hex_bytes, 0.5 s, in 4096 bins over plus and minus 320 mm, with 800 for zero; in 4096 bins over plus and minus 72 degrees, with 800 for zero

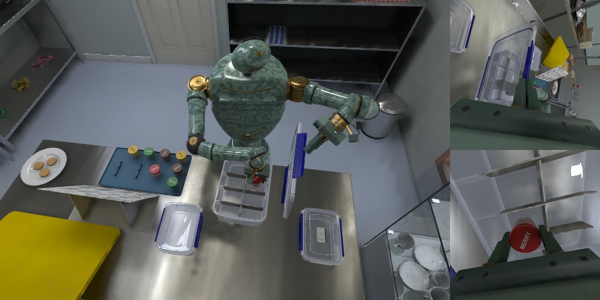R 77 1116 600, 0 100 0, -98 0 21, 54. L 246 779 533, -69 64 -35, -71 -69 13, 2. Base. Camera 1204, -5 82 57, 100 7 0

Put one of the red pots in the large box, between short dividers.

8017FF8DB8078027FF612800800800800800800FED800800800
